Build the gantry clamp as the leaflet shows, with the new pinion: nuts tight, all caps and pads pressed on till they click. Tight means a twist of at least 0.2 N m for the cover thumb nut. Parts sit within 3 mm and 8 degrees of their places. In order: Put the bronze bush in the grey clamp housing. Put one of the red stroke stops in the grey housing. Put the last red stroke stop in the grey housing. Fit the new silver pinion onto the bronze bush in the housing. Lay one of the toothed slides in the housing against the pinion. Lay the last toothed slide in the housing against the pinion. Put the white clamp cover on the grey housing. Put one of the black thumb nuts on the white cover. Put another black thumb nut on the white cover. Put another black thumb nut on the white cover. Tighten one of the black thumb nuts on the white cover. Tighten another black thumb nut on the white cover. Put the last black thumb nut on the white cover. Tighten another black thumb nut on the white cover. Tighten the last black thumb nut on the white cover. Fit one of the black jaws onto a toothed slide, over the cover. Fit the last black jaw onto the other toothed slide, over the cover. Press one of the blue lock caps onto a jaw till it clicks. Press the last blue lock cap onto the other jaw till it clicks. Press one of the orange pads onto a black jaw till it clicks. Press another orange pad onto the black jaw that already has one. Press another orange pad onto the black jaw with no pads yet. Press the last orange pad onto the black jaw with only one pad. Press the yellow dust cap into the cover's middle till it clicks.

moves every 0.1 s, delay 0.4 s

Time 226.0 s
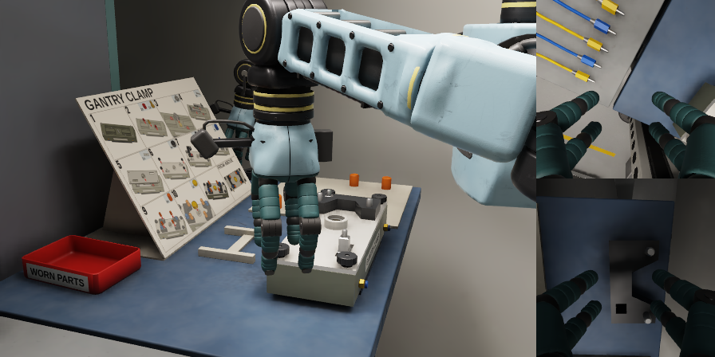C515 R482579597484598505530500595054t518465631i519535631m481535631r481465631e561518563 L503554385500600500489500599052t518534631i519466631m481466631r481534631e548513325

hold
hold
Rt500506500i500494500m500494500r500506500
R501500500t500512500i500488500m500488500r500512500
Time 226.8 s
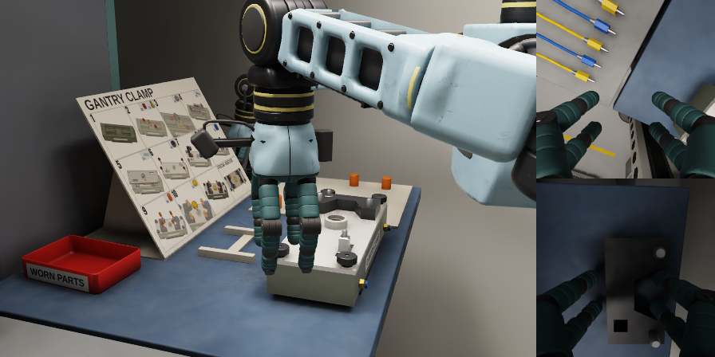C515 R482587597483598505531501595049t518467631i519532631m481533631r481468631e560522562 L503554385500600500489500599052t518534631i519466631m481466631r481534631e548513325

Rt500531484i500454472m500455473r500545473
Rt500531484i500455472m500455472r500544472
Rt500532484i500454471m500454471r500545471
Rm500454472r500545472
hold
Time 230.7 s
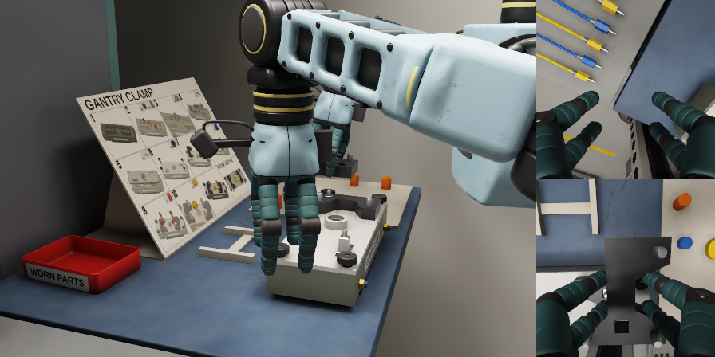C515 R526558491484598507535499594031t518477630i519524631m481525631r481477630e557505560 L503554385500600500489500599052t518534631i519466631m481466631r481534631e548513325

R493499434e473497437
R493500435
R494502440
R496508456
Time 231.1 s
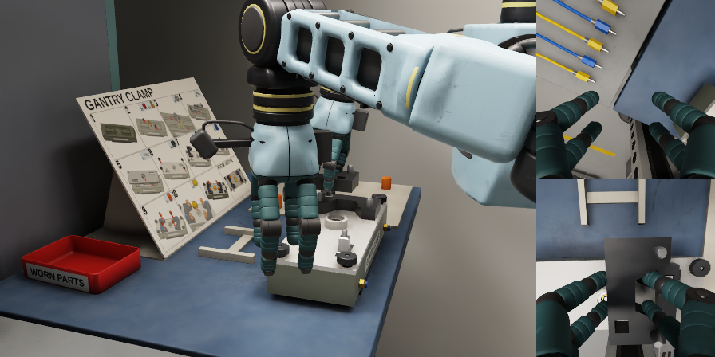C515 R523558471484598507535499593031t518477630i519524631m481525631r481477630e540503540 L503554385500600500489500599052t518534631i519466631m481466631r481534631e548513325

R499513474
R500511489
R501506497
hold
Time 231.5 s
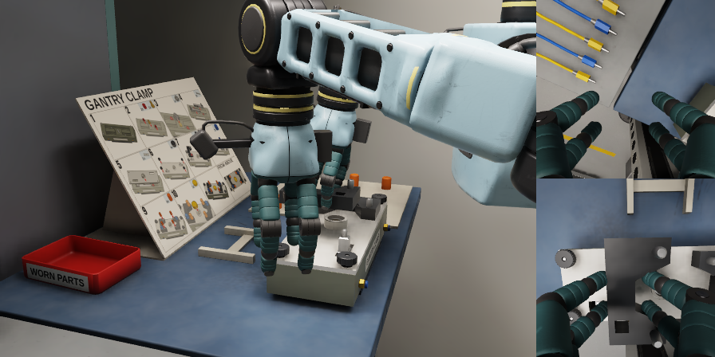C515 R519558446484598507535499593031t518477630i519524631m481525631r481477630e531502518 L503554385500600500489500599052t518534631i519466631m481466631r481534631e548513325

hold
hold
R502499500
R504499501
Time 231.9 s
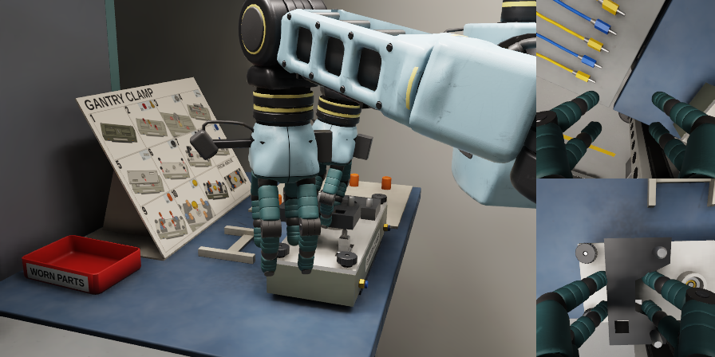C515 R518562439484598507535499594031t518477630i519524631m481525631r481477630e530504512 L503554385500600500489500599052t518534631i519466631m481466631r481534631e548513325

R506500501501500500500
R507500501
R507501500
R505503500
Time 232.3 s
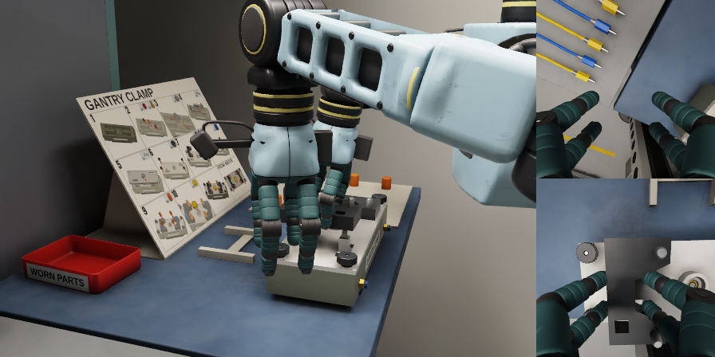C515 R518562439484598506535500594031t518477630i519524631m481525631r481477630e530504512 L503554385500600500489500599052t518534631i519466631m481466631r481534631e548513325

R503504501
R501505501
R501505501
R501506501
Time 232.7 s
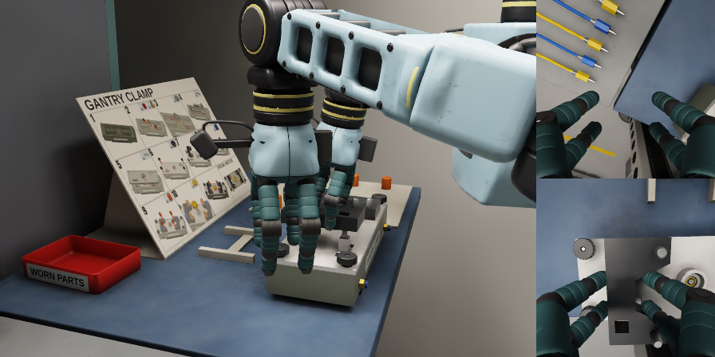C515 R520563439484598507535499594031t518477630i519524631m481525631r481477630e530504511 L503554385500600500489500599052t518534631i519466631m481466631r481534631e548513325

R502505501t501530487m500454470
R502505501
R501505501
R501506500
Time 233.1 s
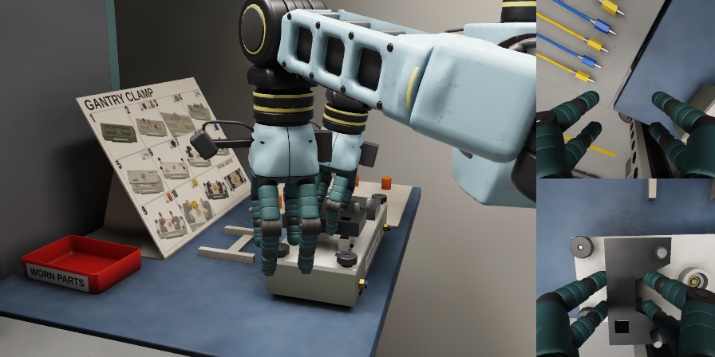C515 R520565439484598507535499594031t518477630i519524631m481525631r481477630e530505511 L503554385500600500489500599052t518534631i519466631m481466631r481534631e548513325

R501507500
R501506500
R501505500500500500500
R502505500
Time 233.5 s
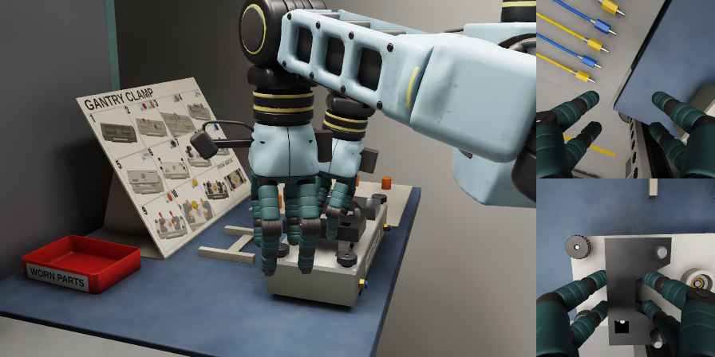C515 R520567439484598507535499594031t519477630i519524631m481525631r481477630e530505511 L503554385500600500489500599052t518534631i519466631m481466631r481534631e548513325

R501506500
R501506500
R501504500
hold
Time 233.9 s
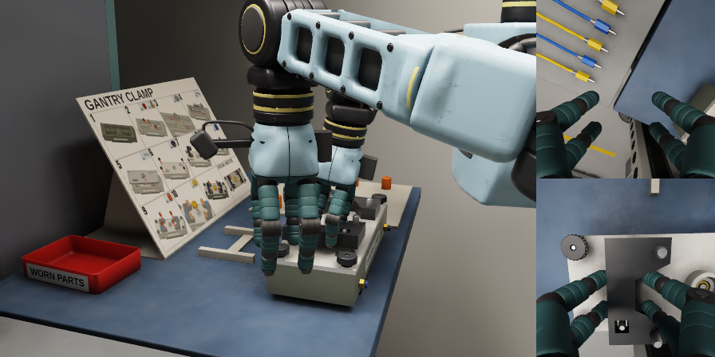C515 R520569439484598507535499594031t519477630i519524631m481525631r481477630e529507511 L503554385500600500489500599052t518534631i519466631m481466631r481534631e548513325

hold
R501501500t500516495i500473489m500473489r500525490
Rt500499500i500499500m500499500r500499500
Rt500498500i500502500m500502500r500498500
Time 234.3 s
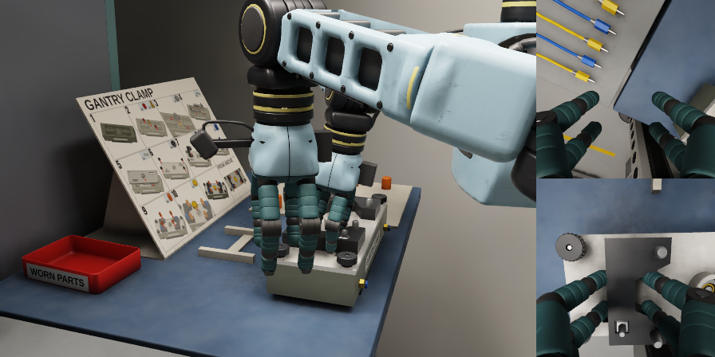C515 R520571439484598507535499594031t519477630i519524631m481525631r481477630e529508511 L503554385500600500489500599052t518534631i519466631m481466631r481534631e548513325

Rt500496500i500504500m500504500r500496500
Rt500492500i500507500m500507500r500492500
R502499501t500492500i500508500m500508500r500491500
R502492501t500494501i500509500m500507500r500492501
R502481502i500507500m500506500r500493501
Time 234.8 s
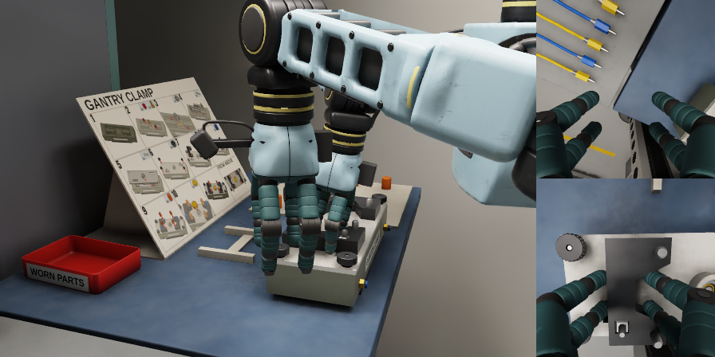C515 R520571439484599507535499594034t519476630i519526631m481527631r481476630e529508511 L503554385500600500489500599052t518534631i519466631m481466631r481534631e548513325

R502466504i500502500m500503500r500498500
R502455510500500499500t500505500i500494500m500495500r500505500
R503456527499500498500i500489500m500489500r500505500
R504466546499500497500t500505500i500494500r500505500
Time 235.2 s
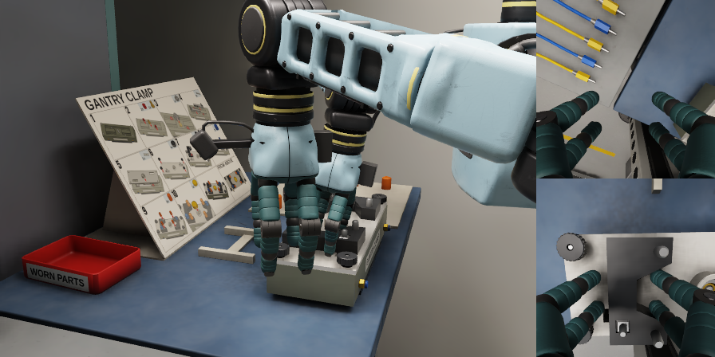C515 R520571439484598507535499594050t519467630i519534631m481535631r481467630e529507511 L503554385500600500489500599052t518534631i519466631m481466631r481534631e548513325

R505483563498500495500t500505500i500495500m500495500r500505500
R506498573498499494500i500497500m500496500r500505500
R507508578499500493500i500495499m500496499r500504499
R507511579499500494500t500509498i500485497m500485497r500514497
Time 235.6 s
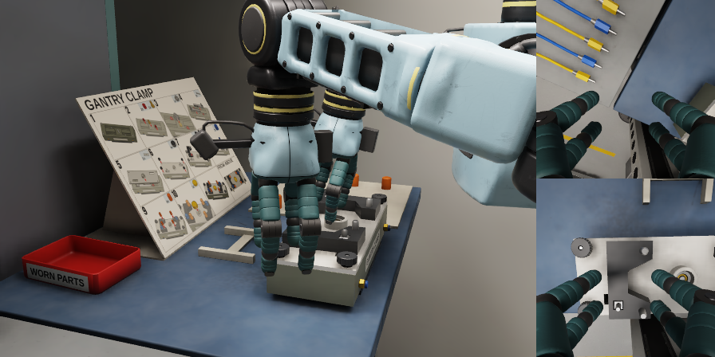C515 R521558442485599506535499594046t519470631i519532631m481533631r481468631e531502515 L503554385500600500489500599052t518534631i519466631m481466631r481534631e548513325

R508512579499500493500t500504499i500495499m500495499r500505499
R508512579499499493500t500498501i500502501m500503501r500499501
R508512579499499493500
R507512579499500494500t500496501
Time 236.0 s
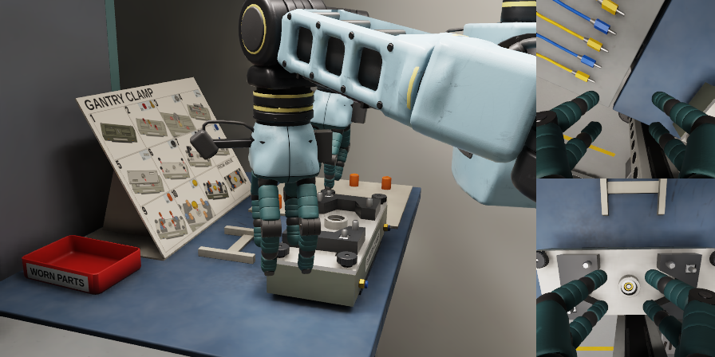C515 R522554462489599503534501594037t519474631i519527631m481527631r481473631e539504539 L503554385500600500489500599052t518534631i519466631m481466631r481534631e548513325

R507513579499500494500t500499500
R507517576499500494500m500501500
R506527564499500495500
R505536548499500496500
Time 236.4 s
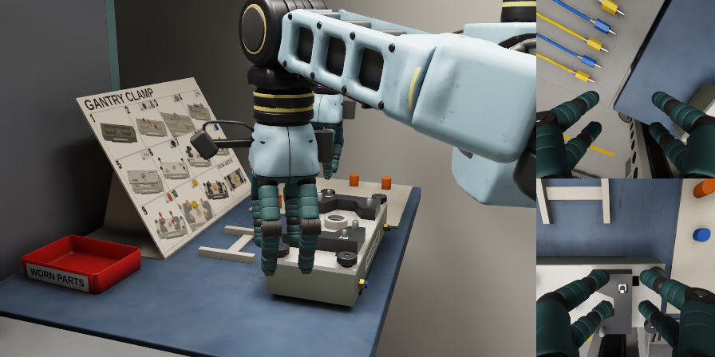C515 R524559492497600500534501594031t519475631i519523631m481523631r481477631e558510561 L503554385500600500489500599052t518534631i519466631m481466631r481534631e549513325

R504537529
R502531515
R502519506
hold
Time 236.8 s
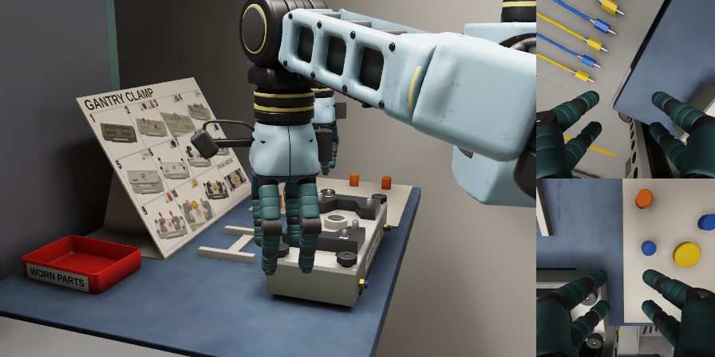C515 R526565517504600498534501594034t519474631i519525631m481526631r481475631e579514571 L503554385500600500489500599052t518534631i519466631m481466631r481534631e548513325

R502503500
hold
hold
hold
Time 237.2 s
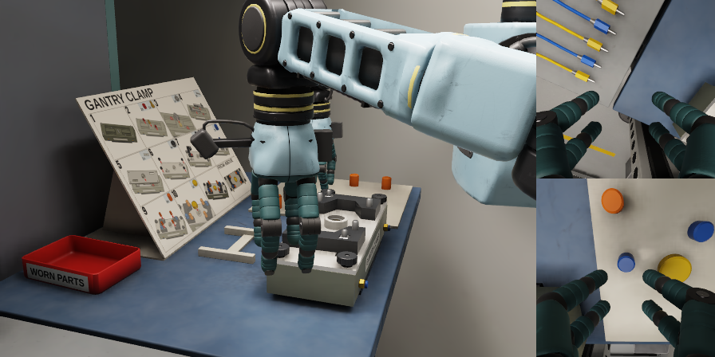C515 R527576525506600497534501594034t519475631i519525631m481526631r481475631e585517572 L503554385500600500489500599052t518534631i519466631m481466631r481534631e548513325

R501504499
R502510499
R502517499501500499500
R502522499e496502500
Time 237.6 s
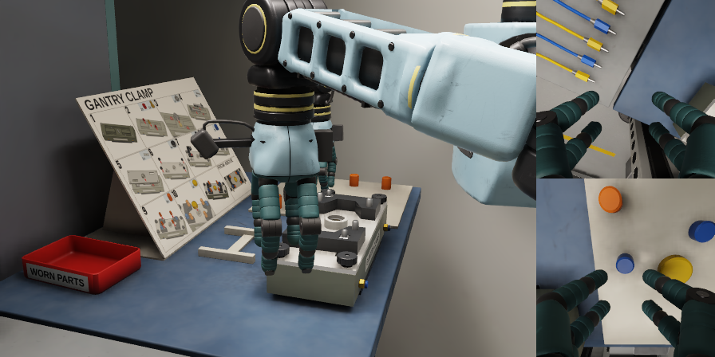C515 R527576525506600497534500594034t519475631i519525631m481526631r481475631e585517572 L503554385500600500489500599052t518534631i519466631m481466631r481534631e548513325

R502521499
R501517500t500505500i500495500m500495500r500505500
R501510500
Rt500505500i500495500r500505500
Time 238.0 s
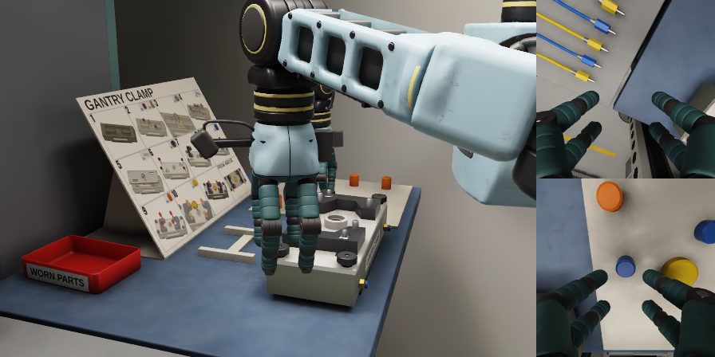C515 R528580524507600498534500594034t519475631i519525631m481526631r481475631e584518572 L503554385500600500489500599052t518534631i519466631m481466631r481534631e548513325

Rt500505500i500495500m500495500r500505500
Rt500503499i500496499m500496499r500504499
Rt500511496i500484494m500484494r500516494
R501498500t500517493i500474488m500475489r500525488
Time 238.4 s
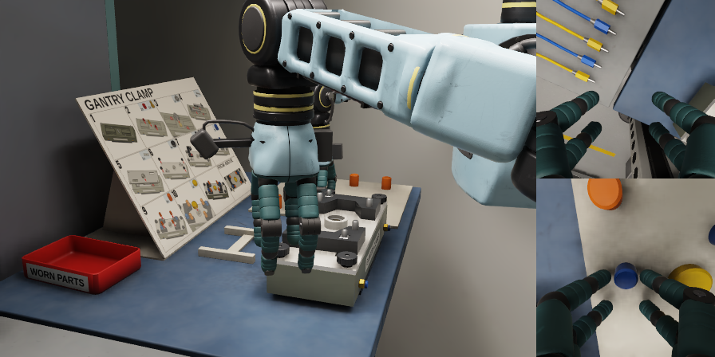C515 R528586524507600498534499594026t519479631i519521631m481522631r481479631e583519572 L503554385500600500489500599052t518534631i519466631m481466631r481534631e548513325

R501492500t500526487i500462477m500465479r500535478
R501484500t500529483i500458470m500469477r500531477
R501470497t500530483i500457469m500470478r500530478
R501459492
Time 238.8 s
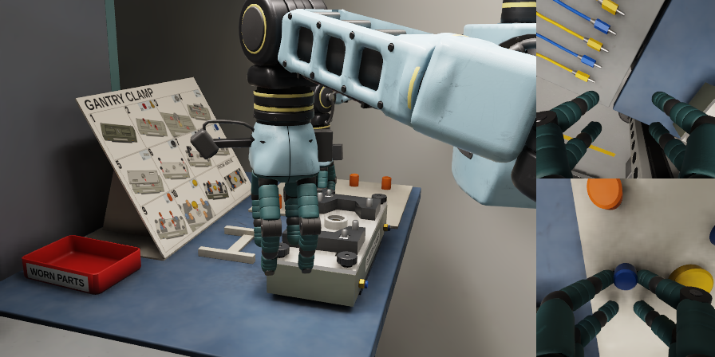C515 R528586524507600498534499594019t519483630i519517630m481512628r481488629e583519572 L503554385500600500489500599052t518534631i519466631m481466631r481534631e548513325

R502454479500498500500
R503456465500497500500m500470477r500529477
R503465450500495500500
R504475439500495499500e449489480
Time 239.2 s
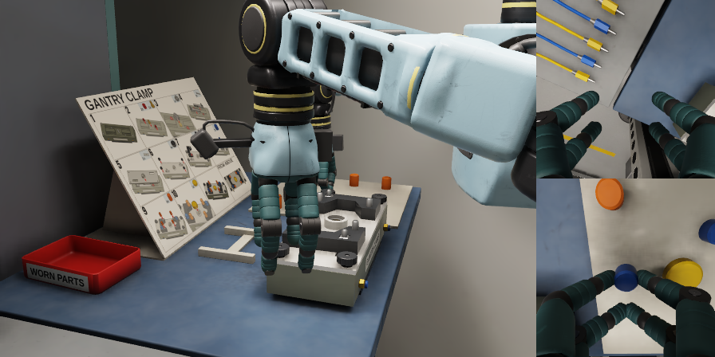C515 R528581524507600498534499594016t519485629i519517630m481505626r481496626e584518572 L503554385500600500489500599052t518534631i519466631m481466631r481534631e548513325

R505482432501494499500e442489474
R505485429500494499500e440488466
R505486428500494500500
R506487427500494500500
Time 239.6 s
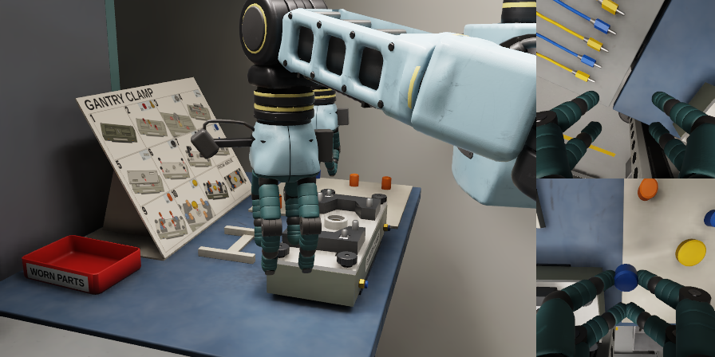C515 R528566514506600499531499595016t519485629i519517630m481505626r481496626e577514570 L503554385500600500489500599052t518534631i519466631m481466631r481534631e548513325

R506486427500494500500
R506487428499494500500
R506486428499494500500
R506487428499494500500
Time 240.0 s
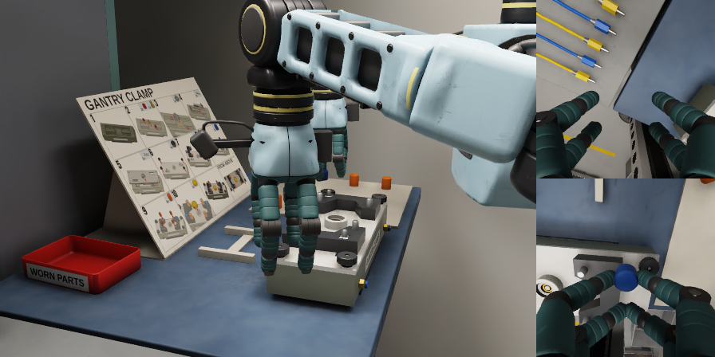C515 R529560487507600501523498597016t519485629i519517630m481505626r481496626e556510560 L503554385500600500489500599052t518534631i519466631m481466631r481534631e548513325

R506488428500494500500i500456468
R506492431499494500500
R505506441499495500500
R505520455499496500500
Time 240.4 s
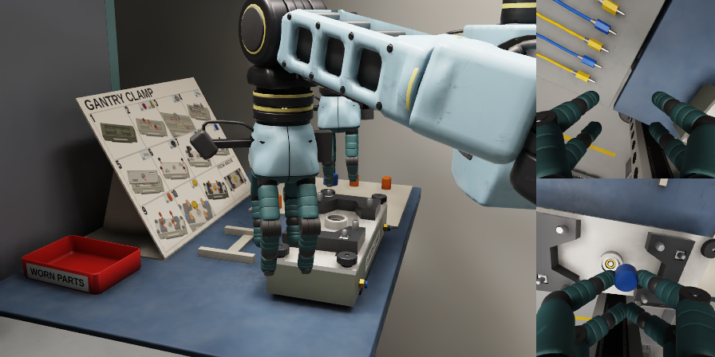C515 R530556465507600502517497598016t519485629i519517630m481505626r481496626e539506540 L503554385500600500489500599052t518534631i519466631m481466631r481534631e548513325

R504527473
R503525487
R501516496
hold
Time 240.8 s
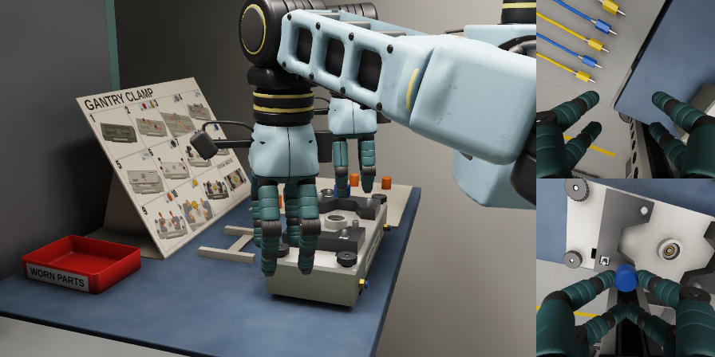C515 R531555440508600504510496599016t519485629i519517630m481505626r481496626e531504516 L503554384500600500489500599052t518534631i519466631m481466631r481534631e548513325

R501502500
hold
hold
hold
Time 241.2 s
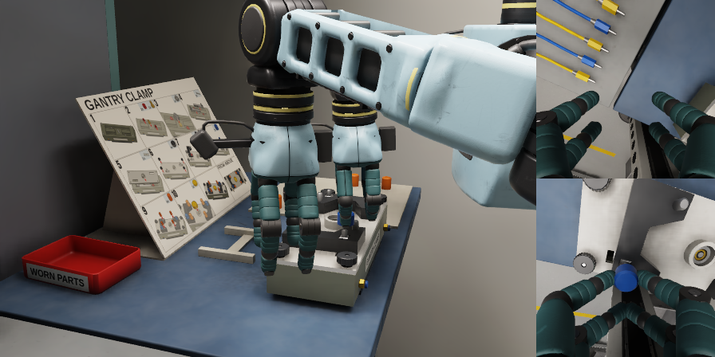C515 R532562435508600503508496600016t519485629i519517630m481505626r481496626e529507509 L503554385500600500489500599052t518534631i519466631m481466631r481534631e548513325

hold
hold
R501500502t500528485i500456467
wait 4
R501500501499500500500
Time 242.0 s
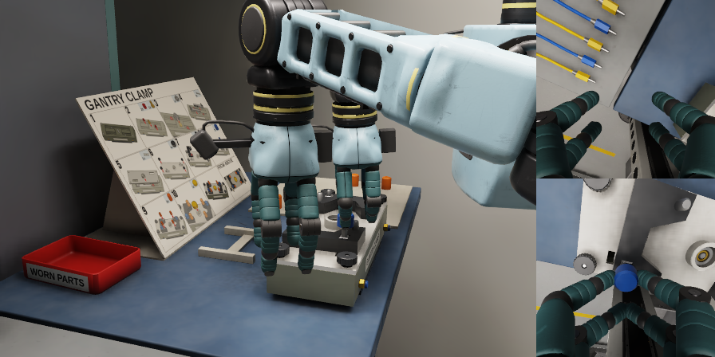C515 R532562435508600503508496600016t519485629i519517630m481505626r481496626e529507510 L503554385500600500489500599052t518534631i519466631m481466631r481534631e548513325

R501501502
R501503502499500499500
R501505501
R501505501
R501505501
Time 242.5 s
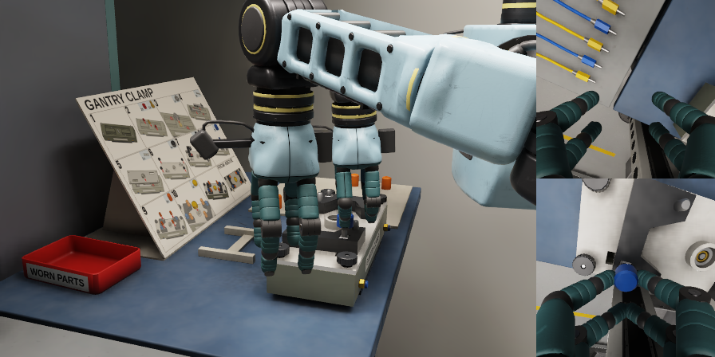C515 R532563435508600502508497600016t519484629i519517630m481505626r481496626e529507510 L503554385500600500489500599052t518534631i519466631m481466631r481534631e548513325

R501505501
R501506501
R501507501
R501506501
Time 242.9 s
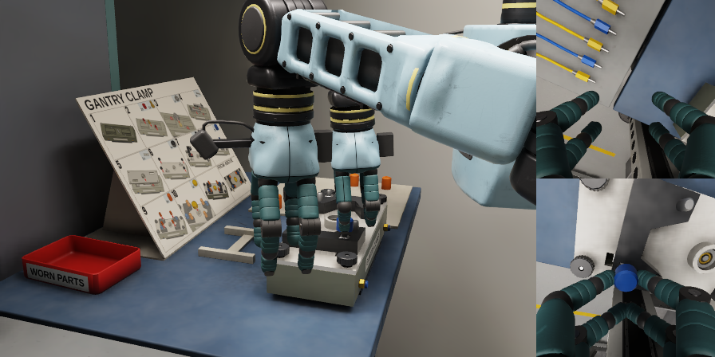C515 R532564435509600502508497600016t519484629i519517630m481505626r481496626e529509511 L503554385500600500489500599052t518534631i519466631m481466631r481534631e548513325

R501506501
R501506501
R501506501
hold
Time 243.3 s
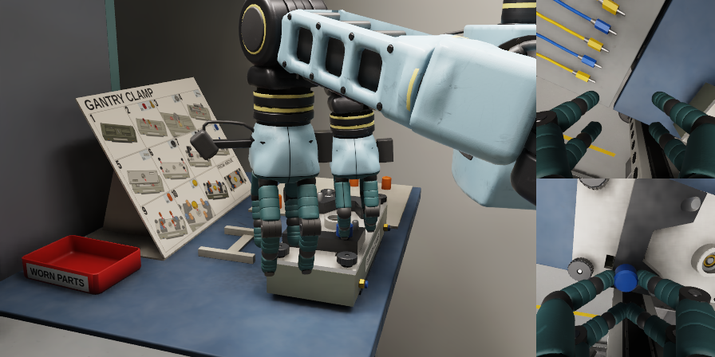C515 R532566435509600502508497600016t519484629i519516630m481505626r481496626e529509511 L503554385500600500489500599052t518534631i519466631m481466631r481534631e548513325

hold
R501505502
hold
hold
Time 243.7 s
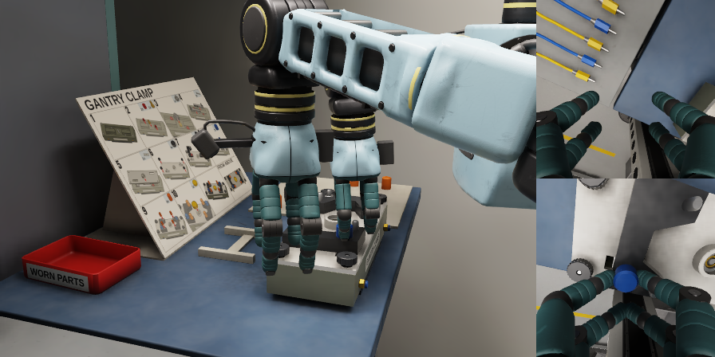C515 R532567435508600502508498600016t519484629i519516630m481505626r481496626e529510510 L503554385500600500489500599052t518534631i519466631m481466631r481534631e548513325

R501503502t500515494i500474487m500483490r500516490
R501501502t500501500i500501500m500501500r500501500
Rt500498500i500502500m500502500r500498500
R501499501t500496500i500504500m500504500r500496500
R501492501t500493500i500507500m500510501r500488501
R501482502500499500500t500497500i500504500m500508502r500491502
R500468509499497500500t500496501i500505501m500512503r500487503
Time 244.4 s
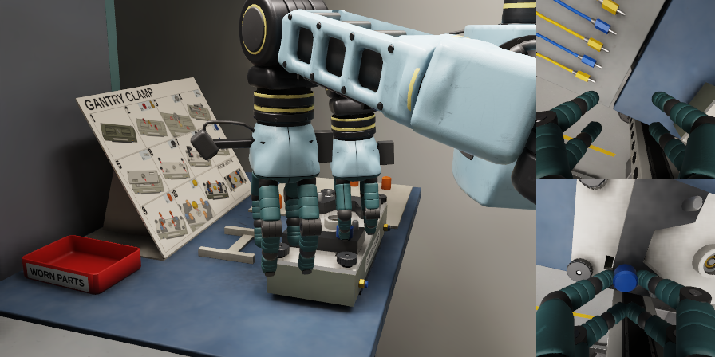C515 R532567435508600502508498600018t519483630i519517630m481506627r481495627e529510511 L503554385500600500489500599052t518534631i519466631m481466631r481534631e548513325

R500460520499493500500m500510503r500490503
R498467539500487500500m500508502r500491502
R497481557500481500500m500505501
R495496569500477500500m500503501r500497501
